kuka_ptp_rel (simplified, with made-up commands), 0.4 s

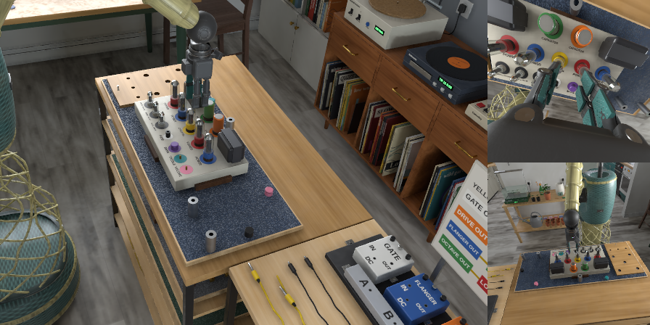R joints 152 1 -7 103 2 -51 -11, 721 -294 212, -3 -1 -100, 6 -100 1, 40. Torso joints 597. Base. Camera 305 -1494 1096, 33 67 -67, 92 -38 8

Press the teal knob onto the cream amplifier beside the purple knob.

PTP_REL {A1 -6.94, A2 -3.88, A3 3.46, A4 -11.61, A5 2.10, A6 -6.50, A7 4.30}
